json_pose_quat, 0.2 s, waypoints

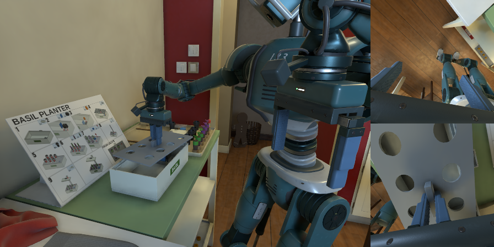R 413 -206 129, 0 0 -100, 72 -69 0, 11. L 253 329 293, 0 -1 -100, 0 -100 1, 110. Base. Camera 507 589 447, -24 -92 -30, -97 25 0
{"right": {"position": [0.413, -0.206, 0.129], "rotation": [0.001, 0.919, 0.393, -0.001], "gripper": 0.011}, "left": {"position": [0.253, 0.329, 0.293], "rotation": [0.005, 1.000, 0.000, -0.001], "gripper": 0.110}, "base": [0.000, 0.000, 0.000]}

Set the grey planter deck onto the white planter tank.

{"right": {"position": [0.425, -0.187, 0.121], "rotation": [0.002, 0.892, 0.453, 0.003], "gripper": 0.000}}
